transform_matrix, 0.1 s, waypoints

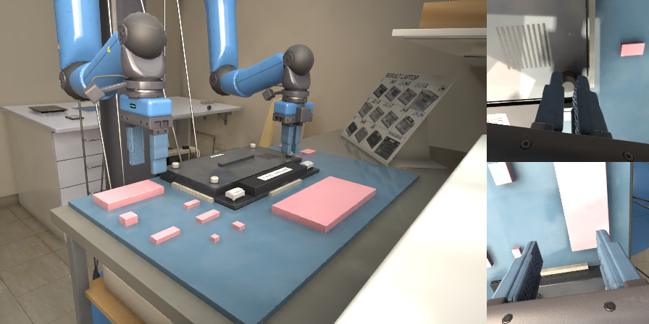R 362 -241 84, 0 0 -100, -100 -1 0, 60. L 432 145 61, 0 0 -100, 25 97 0, 14. Base. Camera 879 -573 277, -62 73 -30, 75 66 5
right matrix: 0.013 -1.000 -0.001 0.362 -1.000 -0.013 0.000 -0.241 0.000 0.001 -1.000 0.084; gripper: 0.060
left matrix: -0.969 0.246 0.001 0.432 0.246 0.969 0.003 0.145 0.000 0.003 -1.000 0.061; gripper: 0.014
base: 0.000 0.000 0.000

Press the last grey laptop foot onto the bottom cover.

right matrix: 0.012 -1.000 -0.001 0.362 -1.000 -0.012 0.003 -0.241 -0.003 0.001 -1.000 0.084
left matrix: -0.969 0.246 0.002 0.432 0.246 0.969 0.003 0.145 -0.002 0.003 -1.000 0.052; gripper: 0.000
